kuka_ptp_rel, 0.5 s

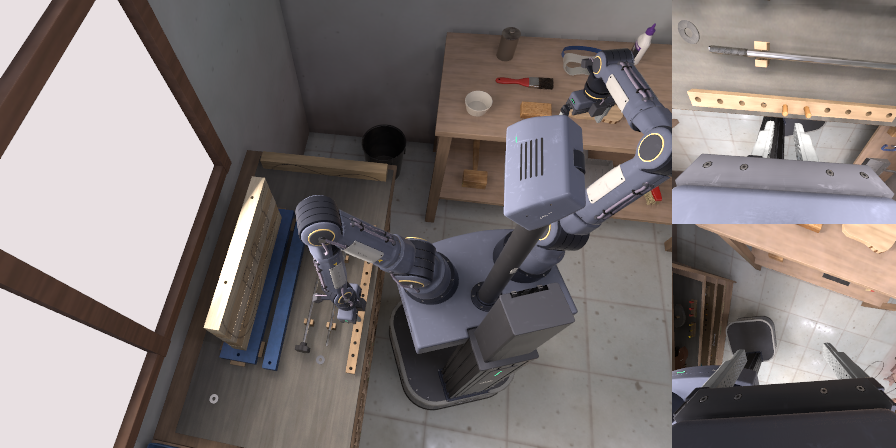R joints 9 -1 -4 98 -20 79 -10, 355 -371 400, 0 0 -100, 0 -100 0, 110. L joints 67 22 -27 141 26 12 -48, 37 371 95, -8 -20 -98, 92 -38 0, 28. Torso joints 594. Base. Camera -368 391 1517, 46 -1 -89, -20 -98 -9

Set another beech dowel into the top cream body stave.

L: PTP_REL {A1 7.27, A2 4.93, A3 8.33, A4 -1.23, A5 3.69, A6 -4.75, A7 -2.98}
